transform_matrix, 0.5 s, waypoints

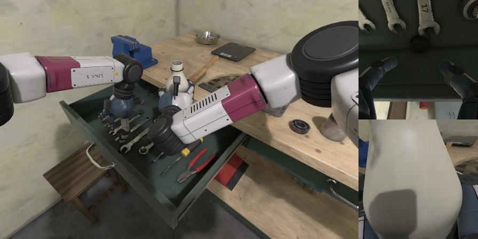R 721 -33 968, 98 -17 -5, -17 -99 -1, 12, tips 0 -20 142, 23 10 144, 0 10 144, -23 10 144. L 653 191 831, -21 30 -93, -82 -58 0, 59, tips 0 39 145, 23 -101 130, 0 -37 147, -23 -100 132. Camera 216 -5 1283, 74 -4 -67, -6 -100 0
right matrix: 0.052 -0.170 0.984 0.721 -0.014 -0.985 -0.170 -0.033 0.999 -0.005 -0.054 0.968; gripper: 0.012; thumb: 0.000 -0.020 0.142; index: 0.023 0.010 0.144; middle: 0.000 0.010 0.144; ring: -0.023 0.010 0.144
left matrix: 0.537 -0.817 -0.210 0.653 -0.761 -0.577 0.297 0.191 -0.364 0.000 -0.931 0.831; gripper: 0.059; thumb: 0.000 0.039 0.145; index: 0.023 -0.101 0.130; middle: 0.000 -0.037 0.147; ring: -0.023 -0.100 0.132

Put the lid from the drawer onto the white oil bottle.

right matrix: 0.055 -0.171 0.984 0.721 -0.015 -0.985 -0.170 -0.033 0.998 -0.005 -0.057 0.970; gripper: 0.000; thumb: 0.000 -0.002 0.135; index: 0.023 0.005 0.143; middle: 0.000 0.005 0.142; ring: -0.023 0.003 0.142
left matrix: 0.535 -0.819 -0.208 0.650 -0.766 -0.574 0.290 0.196 -0.356 0.004 -0.934 0.817; gripper: 0.058; index: 0.023 -0.102 0.130; ring: -0.023 -0.104 0.128
